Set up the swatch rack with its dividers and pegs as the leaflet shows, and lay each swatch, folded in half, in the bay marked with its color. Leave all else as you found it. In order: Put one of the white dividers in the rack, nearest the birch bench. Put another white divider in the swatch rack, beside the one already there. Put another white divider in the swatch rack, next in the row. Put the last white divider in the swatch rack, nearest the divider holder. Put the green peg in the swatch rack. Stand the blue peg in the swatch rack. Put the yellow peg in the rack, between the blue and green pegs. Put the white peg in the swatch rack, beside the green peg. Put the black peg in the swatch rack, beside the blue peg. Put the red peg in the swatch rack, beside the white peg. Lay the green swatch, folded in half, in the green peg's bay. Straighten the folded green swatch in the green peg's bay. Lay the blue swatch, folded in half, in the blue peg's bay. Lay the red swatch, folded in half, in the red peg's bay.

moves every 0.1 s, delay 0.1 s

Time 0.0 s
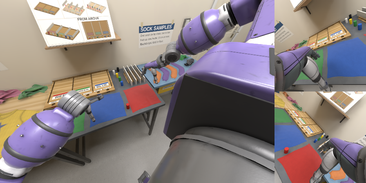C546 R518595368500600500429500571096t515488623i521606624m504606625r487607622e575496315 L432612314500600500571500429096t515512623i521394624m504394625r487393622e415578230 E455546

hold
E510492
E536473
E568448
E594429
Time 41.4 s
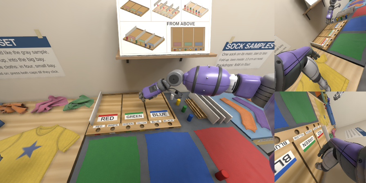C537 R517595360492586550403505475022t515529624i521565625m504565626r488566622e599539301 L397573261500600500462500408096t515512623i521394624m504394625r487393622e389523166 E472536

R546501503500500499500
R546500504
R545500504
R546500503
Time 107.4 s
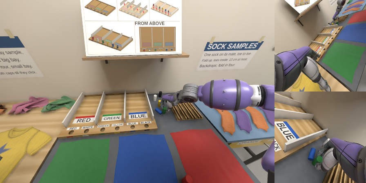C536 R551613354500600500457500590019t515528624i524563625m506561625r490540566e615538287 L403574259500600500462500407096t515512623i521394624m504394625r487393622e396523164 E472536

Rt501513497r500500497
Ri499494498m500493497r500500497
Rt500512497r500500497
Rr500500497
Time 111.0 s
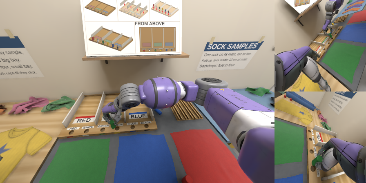C536 R471601320500600500411500545016t515530624i524563625m506559625r490543555e570552318 L403574259500600500462500407096t515512623i521394624m504394625r487393622e396523164 E472536

R464509500501497500500e465506504
R473512501
R483514502500499501500
R493510502
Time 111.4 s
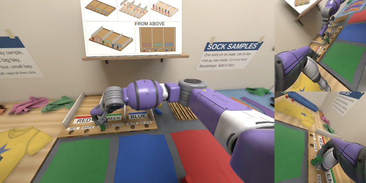C536 R458605321500600500409500542016t515530624i524563625m506559625r490543555e556554320 L403574259500600500462500407096t515512623i521394624m504394625r487393622e396523164 E472536

hold
R500500500
R500500500
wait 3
R500501500
R499503501
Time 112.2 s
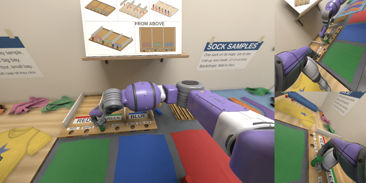C536 R457607321500600500409500542016t515530624i524563625m506559625r490543555e554556319 L403574259500600500462500407096t515512623i521394624m504394625r487393622e396523164 E472536

R499504501
R499503500
R500503500t500516495m500492497
hold
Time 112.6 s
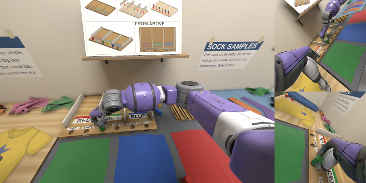C536 R456608321500600500409500542016t515530624i524563625m506559625r490543555e554556319 L403574259500600500462500407096t515512623i521394624m504394625r487393622e396523164 E472536

R500503501
R500503500
R500504500
R500504500
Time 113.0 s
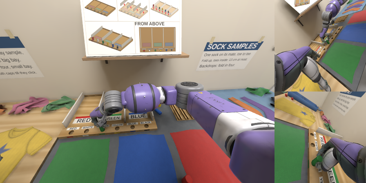C536 R456610321500600500409500542016t515530624i524563625m507560626r490543555e554557319 L403574259500600500462500407096t515512623i521394624m504394625r487393622e396523164 E472536

R500505500
R500505500
R500504500
R500504500
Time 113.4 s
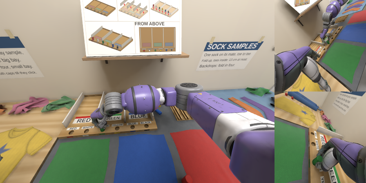C536 R457612321500600500409500542016t515530624i524563625m507560626r490543555e554558319 L403574259500600500462500407096t515512623i521394624m504394625r487393622e396523164 E472536

R500504500
R500504500
R500506500
hold
